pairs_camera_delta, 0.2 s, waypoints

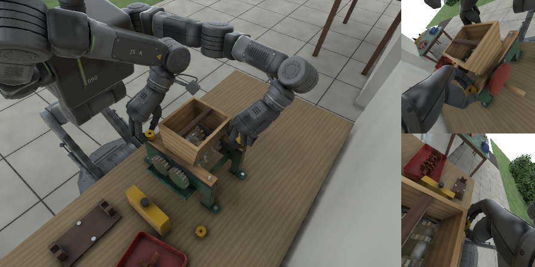R -144 -1 685, -4 66 75, -74 49 -46, 16, tips 4 32 122, 25 65 125, 7 62 124, -9 41 58, -22 41 51. L 113 19 675, -3 66 75, 90 -31 31, 19, tips 26 -29 124, 22 -65 125, 5 -62 125, -9 -41 57, -22 -41 52. Base. Camera 1455, 3 -65 -76

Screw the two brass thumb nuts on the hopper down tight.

R: position x=+2 y=+0 z=-2 rotation rx=+0.1 ry=+0.1 rz=-0.4 grip=+3 thumb thumb_x=+2 thumb_y=-2 thumb_z=+0 index index_x=+0 index_y=+1 index_z=+0 middle middle_x=+0 middle_y=+1 middle_z=-1 ring ring_x=+0 ring_y=+0 ring_z=+0 little little_x=+0 little_y=+0 little_z=+0 | L: position x=+0 y=-1 z=+0 rotation rx=+0.0 ry=+0.2 rz=+0.1 grip=+2 thumb thumb_x=-1 thumb_y=+1 thumb_z=+0 index index_x=+0 index_y=-2 index_z=+0 middle middle_x=+0 middle_y=-1 middle_z=+0 ring ring_x=+0 ring_y=+0 ring_z=+0 little little_x=+1 little_y=+0 little_z=-1 | base forward=+0 left=+0 turn_left=+0.0
